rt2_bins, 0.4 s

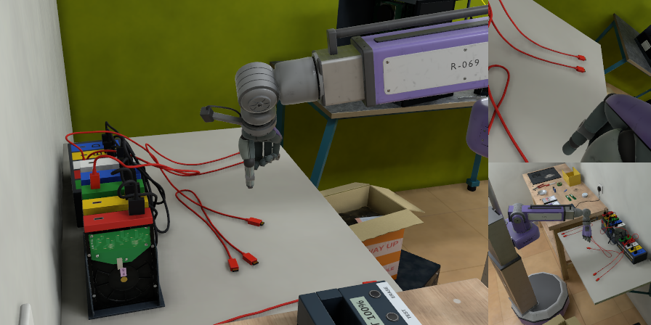R 442 -356 103, 7 10 -99, -65 -75 -12, 4, tips 15 31 122, 15 64 122, 7 36 87, -8 31 78, -18 32 70. Base. Camera 1020 436 604, -52 -74 -43, -82 57 2

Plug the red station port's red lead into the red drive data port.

0 121 137 91 128 143 75 243 128 128 128 128 128 128 128 128 128 128 128 128 128 128 128 128 128 128
